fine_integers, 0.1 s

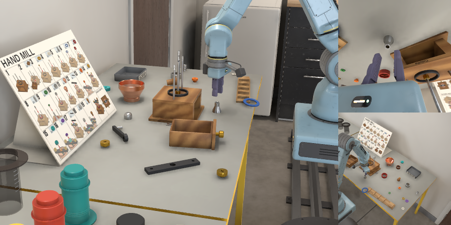R 444 81 835, 0 0 -100, 26 97 0, 30. Base. Camera 232 1560 1312, 23 -91 -35, -97 -25 2
44391,8080,83463,-4096,-31130,38,3046,0,0,0

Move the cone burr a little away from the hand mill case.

44295,7879,82763,-4232,-31112,38,3046,-1,0,0
